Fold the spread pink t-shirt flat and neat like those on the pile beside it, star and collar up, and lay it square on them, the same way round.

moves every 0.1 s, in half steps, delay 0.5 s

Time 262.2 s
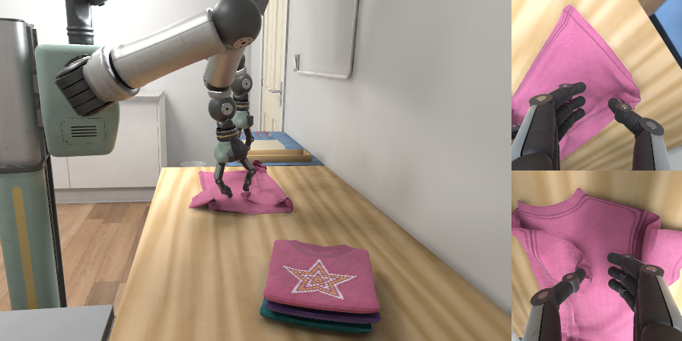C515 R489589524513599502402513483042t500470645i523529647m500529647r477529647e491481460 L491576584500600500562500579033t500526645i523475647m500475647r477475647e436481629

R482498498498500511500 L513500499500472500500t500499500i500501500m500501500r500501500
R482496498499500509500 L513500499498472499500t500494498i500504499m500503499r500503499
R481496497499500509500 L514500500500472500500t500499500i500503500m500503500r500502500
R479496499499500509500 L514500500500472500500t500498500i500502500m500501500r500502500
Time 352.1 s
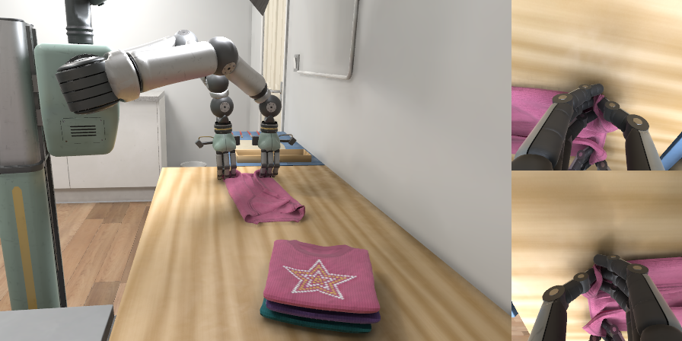C515 R514595587498600498522498402002t500492642i523505644m500512646r477508645e477497526 L479594578506600500478502598002t500509645i523502645m500489647r477498646e437486631

R498496492511498502500e528498463 L500494493511498502500
R500488486518498502500 L500488488517498504500
R502482482519498503500 L501482484519498503500
R501476484519496503500m500493498 L501480484519498503500
R499476487519496503500t500506497i500499500 L501480487519496503500
R500476488518498502500 L501478487518496502500
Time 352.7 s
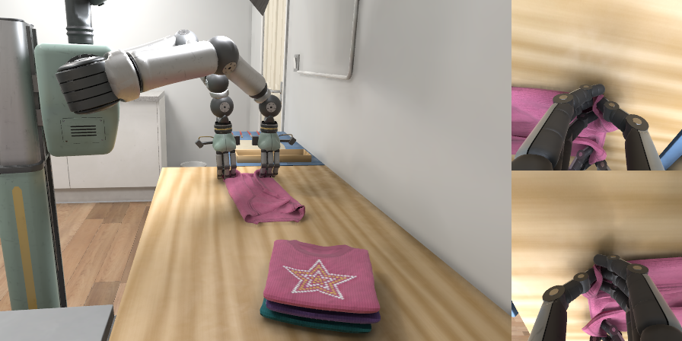C515 R514594587498600501522501403002t500493642i523505644m500512646r477508645e480496522 L479594578505600503478498597002t500508645i523502645m500488647r477499645e438485628

R504474483516500501500 L502474482515500503500e514480445
R503472476514502500500 L502472478513502501500e508468436
R502470475513502501500 L503472476514502500500e505464432
R503470476512500500500e515500448 L503472476513500499500e502470437
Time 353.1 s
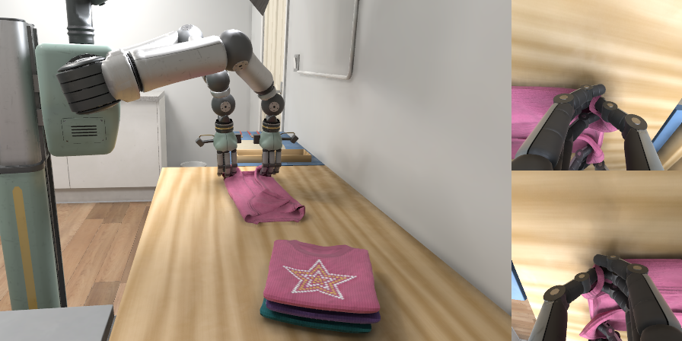C515 R514590584496599515524515404001t500494642i523504644m500513647r477507644e488492507 L479590575503599517476484596001t500505644i523503644m500487648r477501644e443481617

R504470479512500500500 L502472478512500500500e498470437
R503476476512502500500 L502474478512500500500e498474437
R502480478509500501500 L504478479509500501500e500484452
R503484476506500502500 L502484478506502499500
